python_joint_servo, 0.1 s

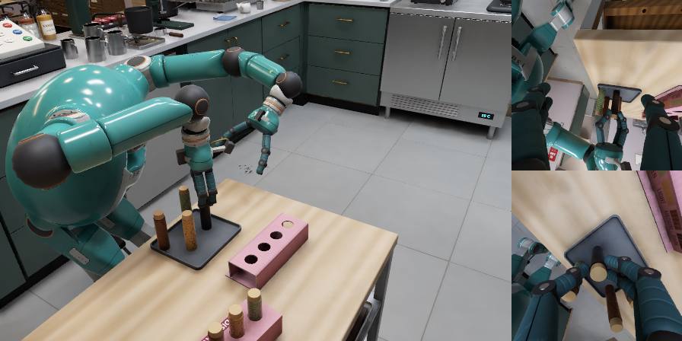R joints 131 97 -84 121 -69 92 -69, 425 -295 934, 0 1 -100, 52 -85 0, 20, tips 0 -18 145, 12 19 147, -12 18 147. L joints 123 37 -78 67 -36 81 23, 482 -101 937, -51 -53 -67, 81 -57 -17, 126, tips 0 75 145, 12 -74 147, -12 -74 147. Torso joints 343. Base. Camera 671 -1083 1491, -13 85 -52, 99 13 -3
right.servo_j([2.293, 1.701, -1.475, 2.116, -1.206, 1.607, -1.204])
right.gripper.move(0.020)
right.move_thumb(0.000, -0.018, 0.145)
right.move_index(0.012, 0.019, 0.147)
right.move_middle(-0.012, 0.018, 0.147)
left.servo_j([2.155, 0.641, -1.370, 1.165, -0.626, 1.414, 0.399])
left.gripper.move(0.126)
left.move_thumb(0.000, 0.075, 0.145)
left.move_index(0.012, -0.074, 0.147)
left.move_middle(-0.012, -0.074, 0.147)
torso.move(0.343)
base.move(0.000, 0.000, 0.000)

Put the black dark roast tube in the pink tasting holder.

right.servo_j([2.303, 1.699, -1.464, 2.107, -1.195, 1.625, -1.204])
right.gripper.move(0.002)
right.move_thumb(0.000, -0.007, 0.140)
right.move_index(0.012, 0.010, 0.144)
right.move_middle(-0.012, 0.009, 0.144)
left.servo_j([2.154, 0.641, -1.370, 1.166, -0.626, 1.414, 0.400])
left.move_thumb(0.000, 0.074, 0.146)
